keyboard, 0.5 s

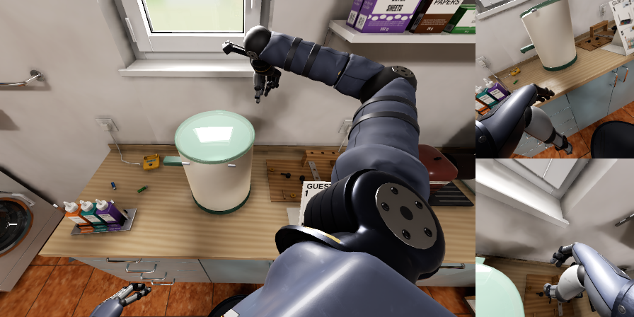R 86 333 626, 0 100 0, 45 0 89, 43, tips 15 18 124, 24 76 125, 6 76 125, -10 40 66, -22 39 60. L -262 630 20, 33 94 7, -7 10 -99, 96, tips 15 12 123, 21 -106 124, 4 -106 125, -13 -107 122, -28 -104 102. Base. Head -44 47. Camera 776, 0 73 68, 100 0 0

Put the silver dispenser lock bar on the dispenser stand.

R> a2 L> s1 B 0 0 -3.2
